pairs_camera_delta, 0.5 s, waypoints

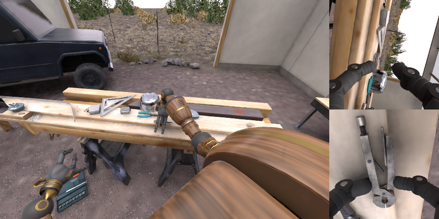R -19 90 895, -15 78 61, -18 59 -79, 25, tips 0 -24 129, 23 104 128, 0 19 132, -23 104 128. L -441 211 612, -15 -49 86, -11 -86 -51, 21, tips 0 20 145, 23 -103 129, 0 -19 146, -23 -103 129. Camera 1560, 0 -76 -65

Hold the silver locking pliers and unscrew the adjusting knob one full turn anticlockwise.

R: position x=-3 y=+2 z=+1 rotation rx=-0.5 ry=+1.2 rz=+0.9 grip=+1 thumb thumb_x=+0 thumb_y=-2 thumb_z=+0 index index_x=+0 index_y=-1 index_z=+0 middle middle_x=+0 middle_y=+2 middle_z=+0 ring ring_x=+0 ring_y=-1 ring_z=+0 | L: position x=-2 y=+1 z=+0 grip=+1 thumb thumb_x=+0 thumb_y=+0 thumb_z=+0 index index_x=+0 index_y=+0 index_z=+0 middle middle_x=+0 middle_y=+0 middle_z=+0 ring ring_x=+0 ring_y=+0 ring_z=+0
